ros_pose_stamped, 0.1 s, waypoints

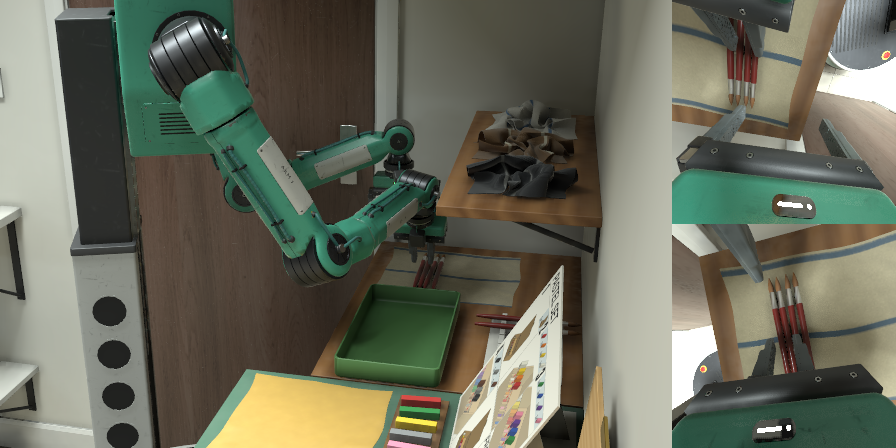R 549 82 844, 16 39 -91, 92 -39 0, 26. L 514 188 887, 1 0 -100, -94 35 -1, 110. Base. Camera 113 -1744 1629, 12 93 -35, 99 -13 -1
right_pose: {position: {x: 0.5486, y: 0.0825, z: 0.8445}, orientation: {x: -0.815, y: -0.538, z: -0.179, w: 0.119}}
right_gripper: {position: 0.0262}
left_pose: {position: {x: 0.5145, y: 0.1884, z: 0.8865}, orientation: {x: -0.568, y: 0.823, z: -0.005, w: 0.003}}
left_gripper: {position: 0.1100}
base: {forward: 0.0000, left: 0.0000, turn_left: 0.000}

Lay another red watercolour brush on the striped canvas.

right_pose: {position: {x: 0.5851, y: 0.0400, z: 0.8536}, orientation: {x: -0.876, y: -0.432, z: -0.192, w: 0.096}}
left_pose: {position: {x: 0.5146, y: 0.1880, z: 0.8865}, orientation: {x: -0.571, y: 0.821, z: -0.004, w: 0.004}}
base: {forward: 0.0000, left: -0.0003, turn_left: 0.000}
